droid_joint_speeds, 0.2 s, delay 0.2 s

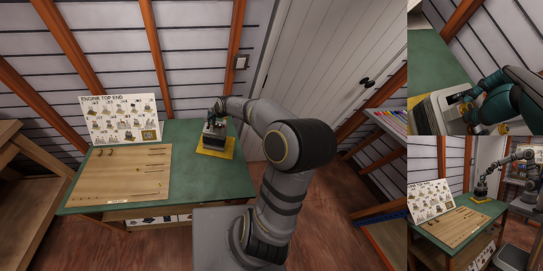R joints 19 17 28 105 -9 23 0, 543 78 227, 0 0 -100, 97 23 0, 0, tips 7 30 105, 20 45 105, 5 37 59. Torso joints 577. Base. Camera 17 154 746, 65 -4 -76, -6 -100 0

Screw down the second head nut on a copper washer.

[0.00, 0.00, 0.00, 0.00, 0.00, 0.00, 0.00, 1.00, -0.001, 0.008, -0.010, -0.007, -0.005, -0.006, 0.000, 0.000, 0.000, 0.000, 0.000, 0.000, 0.00]
